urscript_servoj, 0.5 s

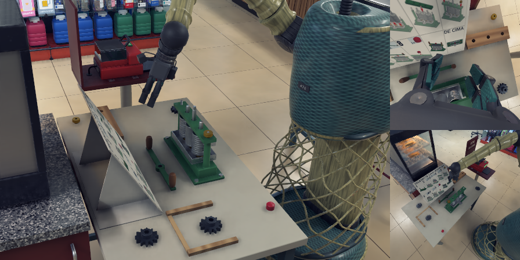R joints 137 20 42 99 112 65 99, 800 -118 231, 26 -23 -94, -66 -75 0, 62. Torso joints 543. Base. Camera 1485 1159 969, -48 -71 -51, -84 54 4
servoj([2.3983, 0.3505, 0.7244, 1.7284, 1.9566, 1.1408, 1.7280])
rq_move(113)
set_torso([0.543])
set_base([0.000, 0.000, 0.0000])

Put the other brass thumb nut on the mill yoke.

servoj([2.4086, 0.4024, 0.5966, 1.7492, 1.7390, 1.0440, 1.7276])
rq_move(94)
set_base([0.000, 0.000, 0.0002])
